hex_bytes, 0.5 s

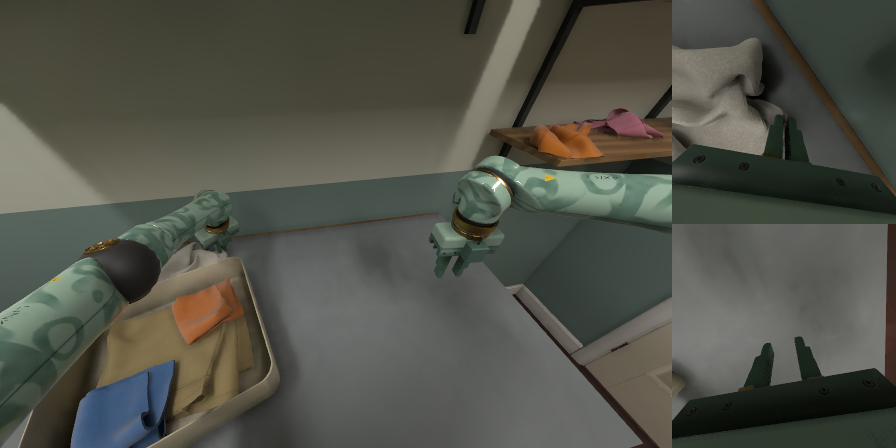R 244 390 308, 0 100 0, 100 0 7, 30. L -380 537 515, -28 95 16, 62 5 78, 5. Base. Head 0 40. Camera 557, 0 64 77, 100 0 0

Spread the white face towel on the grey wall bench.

800800800800800800B9089575C4F37D57EB735F06800800800800800
